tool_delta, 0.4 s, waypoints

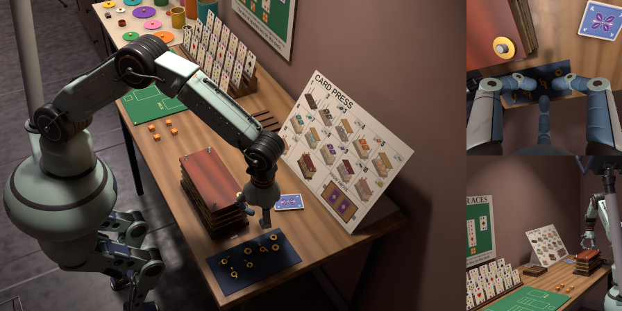R 71 978 748, 0 100 3, 96 1 -28, 28, tips 0 -22 132, 19 11 132, -19 11 133. Base. Camera 1079, 0 71 71, 100 0 0

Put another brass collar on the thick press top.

R472555565499497543500t500500500i500500500m500500500 B500500500
